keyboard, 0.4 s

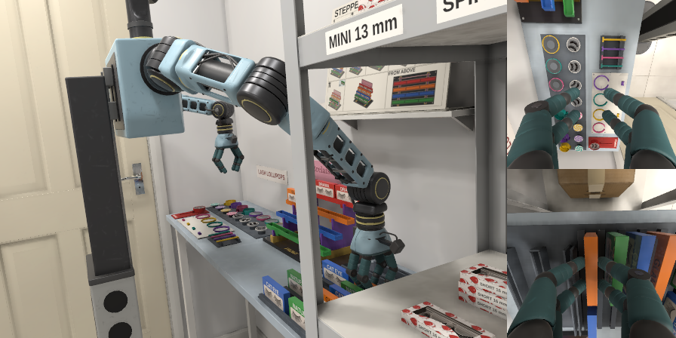R 226 399 826, 0 100 0, -92 0 -40, 13, tips 18 -15 132, 19 15 131, -19 15 131, -19 -15 131. L -111 206 1498, 1 100 0, -91 1 -42, 32, tips 19 24 131, 19 -24 132, -19 -25 132, -19 24 131. Base. Camera 451, -1 14 99, 100 9 0

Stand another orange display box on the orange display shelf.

R> r24 x13 thumb 0 8 -4 index 0 -13 -6 middle 0 -13 -6 ring 0 13 -7 L> x1
